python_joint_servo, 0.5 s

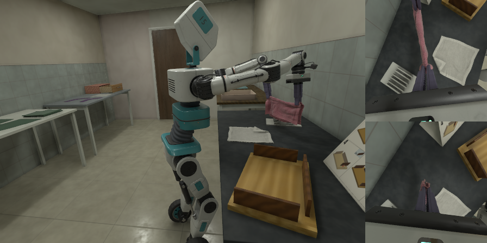R joints 100 18 -86 44 -96 106 -67, 617 -245 1057, 0 -14 -99, -100 -3 1, 4. L joints 91 0 -57 37 80 -97 -51, 610 -12 1059, 1 -36 -93, -100 -3 0, 5. Torso joints 369. Base. Camera -308 -1098 1321, 25 92 -30, 96 -28 -5
right.servo_j([1.752, 0.320, -1.498, 0.771, -1.678, 1.847, -1.171])
right.gripper.move(0.004)
left.servo_j([1.582, -0.008, -0.997, 0.652, 1.403, -1.698, -0.894])
left.gripper.move(0.005)
torso.move(0.369)
base.move(0.000, 0.000, 0.000)

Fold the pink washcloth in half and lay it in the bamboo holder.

right.servo_j([1.764, 0.340, -1.562, 0.709, -1.754, 1.821, -1.345])
right.gripper.move(0.002)
left.servo_j([1.559, -0.082, -0.958, 0.636, 1.391, -1.603, -0.796])
left.gripper.move(0.007)
